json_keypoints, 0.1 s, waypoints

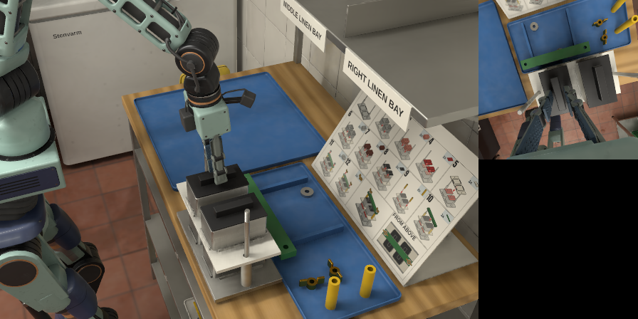R 399 -258 192, 10 0 -99, -1 -100 0, 28. Base. Camera 102 -1122 970, 29 72 -64, 93 -37 0
{"arm": {"points": [386.7, -258.3, 311.5, 399.4, -233.7, 192.2, 398.9, -282.1, 192.0]}, "base": [0.0, 0.0, 0.000]}

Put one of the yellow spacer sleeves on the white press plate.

{"arm": {"points": [401.7, -293.3, 341.2, 419.1, -273.5, 221.8, 412.5, -320.5, 222.5]}, "base": [-0.5, 0.0, 0.000]}
